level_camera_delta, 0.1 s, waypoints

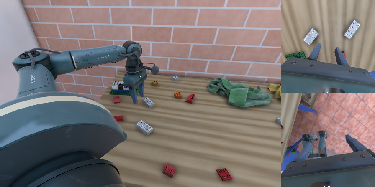R 420 168 -154, 0 100 0, 59 0 -81, 110. L -9 361 496, 11 99 -6, -50 1 -87, 47. Base. Head 54 34. Camera 446, 0 57 82, 100 0 0

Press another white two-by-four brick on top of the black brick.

R500501500 L515507431504518507500 B500500500 E496500
